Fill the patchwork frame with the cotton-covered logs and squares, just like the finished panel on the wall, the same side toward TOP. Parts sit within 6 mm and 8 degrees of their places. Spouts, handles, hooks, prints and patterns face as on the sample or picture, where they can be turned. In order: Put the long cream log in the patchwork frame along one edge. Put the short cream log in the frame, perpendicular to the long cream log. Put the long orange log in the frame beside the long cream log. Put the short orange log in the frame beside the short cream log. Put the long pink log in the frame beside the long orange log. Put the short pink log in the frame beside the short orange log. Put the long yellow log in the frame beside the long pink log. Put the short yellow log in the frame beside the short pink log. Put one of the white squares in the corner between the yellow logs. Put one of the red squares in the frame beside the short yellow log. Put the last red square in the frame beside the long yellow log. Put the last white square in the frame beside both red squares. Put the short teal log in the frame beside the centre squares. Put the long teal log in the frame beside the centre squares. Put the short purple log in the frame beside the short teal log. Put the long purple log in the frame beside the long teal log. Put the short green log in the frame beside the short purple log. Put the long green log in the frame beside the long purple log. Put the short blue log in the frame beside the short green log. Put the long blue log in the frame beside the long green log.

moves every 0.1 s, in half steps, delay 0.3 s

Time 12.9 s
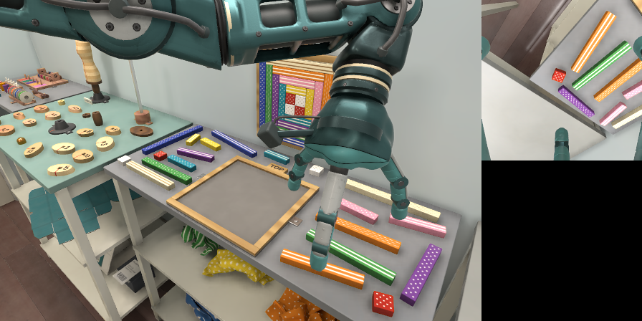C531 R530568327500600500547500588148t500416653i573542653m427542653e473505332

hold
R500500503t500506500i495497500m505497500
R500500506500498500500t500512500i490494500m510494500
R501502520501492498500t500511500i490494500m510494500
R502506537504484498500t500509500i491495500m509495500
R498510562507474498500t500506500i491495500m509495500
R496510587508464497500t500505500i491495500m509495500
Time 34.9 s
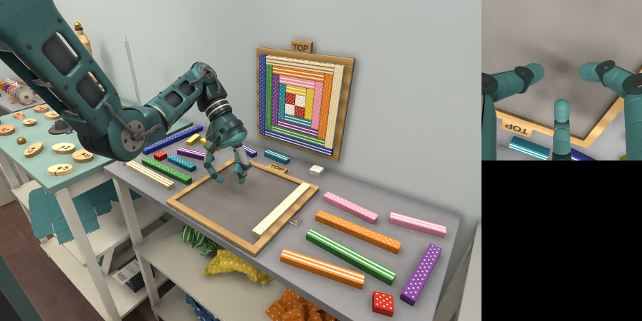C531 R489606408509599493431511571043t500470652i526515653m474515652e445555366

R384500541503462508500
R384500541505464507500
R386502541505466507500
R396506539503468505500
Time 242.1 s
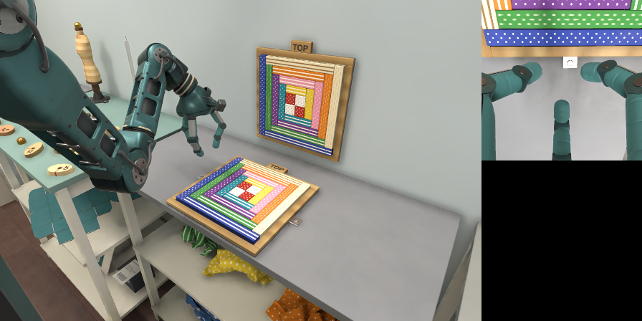C531 R471594429508599493407505464050t500466653i529516652m472516652e438579375

R492488512
hold
hold
hold
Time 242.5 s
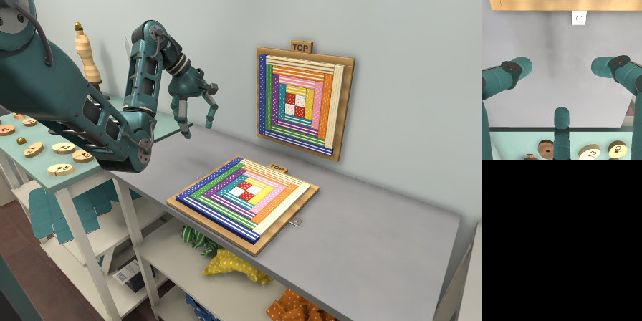C531 R464586438500600500407500465069t500457653i537521652m463522652e439573384

hold
hold
hold
hold
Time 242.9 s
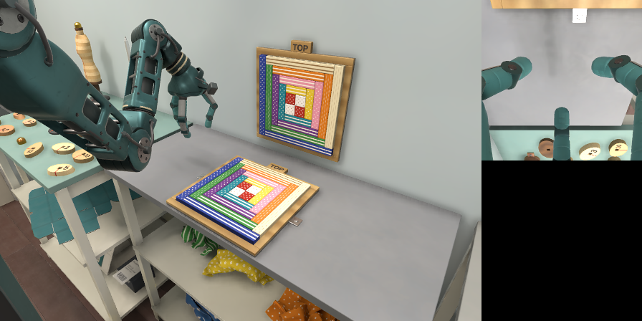C531 R464585438500600500406500465069t500457653i537521652m463522652e438573384

hold
hold
hold
hold
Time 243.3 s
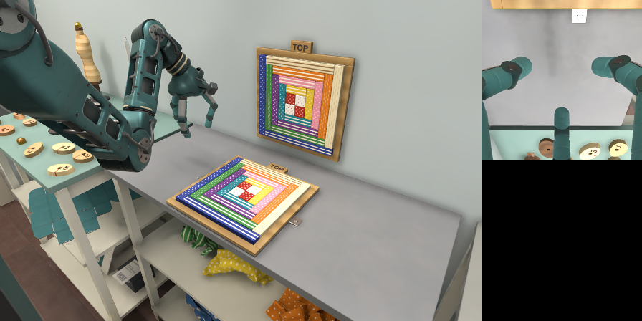C531 R464585438500600500406500465069t500457653i537521652m463522652e439573384

done
